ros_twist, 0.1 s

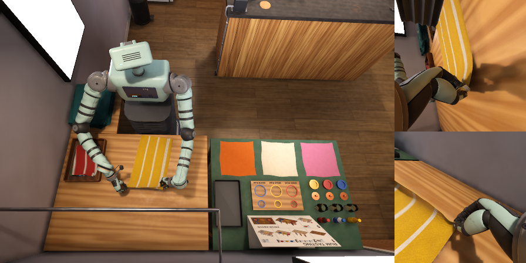R 588 -110 64, -2 42 -91, 100 8 2, 0, tips 13 38 102, 16 46 105, 4 43 103. L 585 135 62, 52 -29 -80, 71 67 22, 0, tips 13 -37 102, 17 -45 105, 4 -44 104. Base. Camera 758 288 1495, -37 4 -93, -1 100 4

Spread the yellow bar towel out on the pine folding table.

right_twist: {linear: {x: 0.016, y: -0.010, z: -0.051}, angular: {x: -0.04, y: -0.24, z: -0.12}}
right_gripper: {position: 0.000}
right_thumb: {thumb_x: 0.000, thumb_y: 0.000, thumb_z: 0.000}
right_index: {index_x: 0.000, index_y: 0.000, index_z: 0.000}
right_middle: {middle_x: 0.000, middle_y: 0.000, middle_z: 0.000}
left_twist: {linear: {x: 0.037, y: -0.007, z: -0.046}, angular: {x: -0.08, y: 0.13, z: 0.35}}
left_gripper: {position: 0.000}
left_thumb: {thumb_x: 0.000, thumb_y: 0.000, thumb_z: 0.000}
left_index: {index_x: 0.000, index_y: 0.000, index_z: 0.000}
left_middle: {middle_x: 0.000, middle_y: 0.000, middle_z: 0.000}
cmd_vel: {linear: {x: 0.000, y: 0.000}, angular: {z: 0.00}}
